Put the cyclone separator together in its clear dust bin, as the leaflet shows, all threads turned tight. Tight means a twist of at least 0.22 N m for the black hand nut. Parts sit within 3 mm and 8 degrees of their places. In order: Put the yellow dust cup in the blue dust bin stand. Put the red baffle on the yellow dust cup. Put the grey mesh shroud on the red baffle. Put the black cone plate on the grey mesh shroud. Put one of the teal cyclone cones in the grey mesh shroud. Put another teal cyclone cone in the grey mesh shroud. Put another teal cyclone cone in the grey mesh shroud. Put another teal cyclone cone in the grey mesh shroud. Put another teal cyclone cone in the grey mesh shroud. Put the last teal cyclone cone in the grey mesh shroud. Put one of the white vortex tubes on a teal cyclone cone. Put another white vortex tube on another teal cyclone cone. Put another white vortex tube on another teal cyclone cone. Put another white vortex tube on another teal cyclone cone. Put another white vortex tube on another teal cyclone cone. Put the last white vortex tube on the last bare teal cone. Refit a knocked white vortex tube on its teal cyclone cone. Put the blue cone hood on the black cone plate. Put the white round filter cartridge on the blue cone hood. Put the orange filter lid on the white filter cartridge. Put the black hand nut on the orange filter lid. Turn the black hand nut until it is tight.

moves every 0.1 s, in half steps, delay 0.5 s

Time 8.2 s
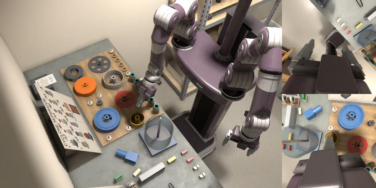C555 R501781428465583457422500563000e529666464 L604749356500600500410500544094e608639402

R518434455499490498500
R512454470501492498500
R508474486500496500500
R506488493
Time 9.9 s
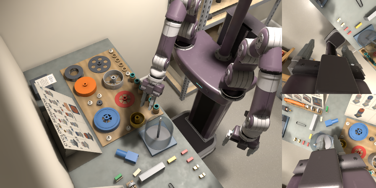C555 R508754409473583451412500548040e543648473 L604749356500600500410500544094e608639402

R490588547500510500500
R488586545499510502500
R488584545499510502500
R491574541500510500500
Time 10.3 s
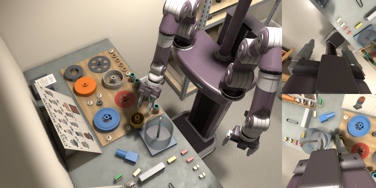C555 R506771417471583453415500553042e537658466 L604749356500600500410500544094e608639402

R494552531500508500500
R497532520
R497514510499502502500
R500506506
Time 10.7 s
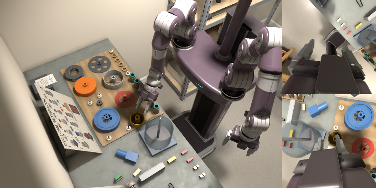C555 R504790426467583455419500559042e528673460 L604749356500600500410500544094e608639402

hold
hold
hold
R495514495
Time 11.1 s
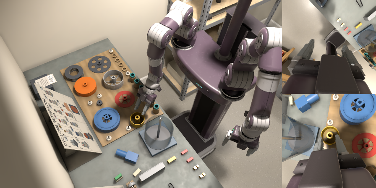C555 R502802432465583456422500563042e523685458 L604749356500600500410500544094e608639402

R488530489
R487540486
R487540486
R490530489
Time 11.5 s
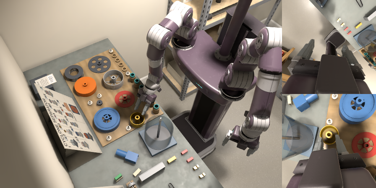C555 R502803433464583457422500563042e522686457 L604749356500600500410500544094e608639402

R493518494
hold
hold
R501498502
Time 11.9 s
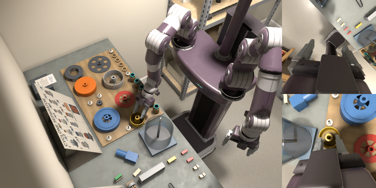C555 R500810430464583457422500563042e521691456 L604749356500600500410500544094e608639402

R501498502500500500460
R501498502500500500460
R499500502500500500460
hold
